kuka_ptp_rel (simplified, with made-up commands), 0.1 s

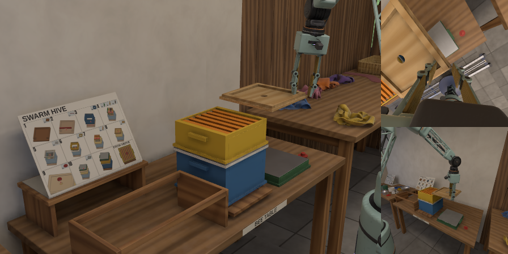R joints 37 22 105 7 51 3, 605 -395 388, 8 6 -99, -70 -71 -10, 55. Torso joints 85. Base. Camera -290 1264 874, 64 -69 -34, -73 -68 -1

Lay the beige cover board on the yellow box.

PTP_REL {A1 -1.68, A2 -1.09, A3 1.41, A4 0.06, A5 -0.52, A6 1.60}
GRIP(33.2)
